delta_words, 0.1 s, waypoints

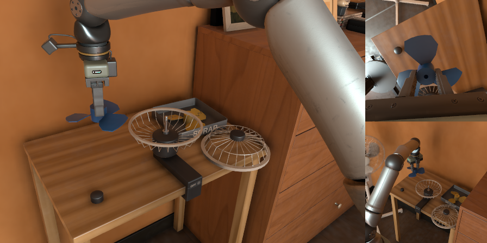R -178 335 645, -1 100 0, -30 0 95, 36. Camera 521, 3 49 87, 100 -6 0

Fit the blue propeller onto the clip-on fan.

R right 56 up 28 away 21 cw 1 close 10
